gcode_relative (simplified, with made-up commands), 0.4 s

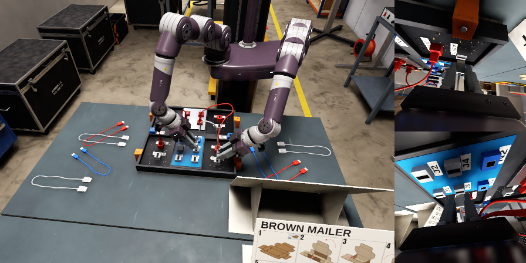R 411 -347 97, 14 56 -82, -97 24 0, 23. L 478 -242 90, -17 -68 -71, 97 -25 0, 23. Base. Camera 1112 -435 837, -72 11 -69, 15 99 0

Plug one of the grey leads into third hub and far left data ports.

T1 G91 G1 X-1.3 Y-1.5 Z-7.4 A0.0 B0.0 C0.0 S12.8
T2 G91 G1 X-0.1 Y-0.6 Z-7.4 A0.0 B0.0 C0.0 S0.0
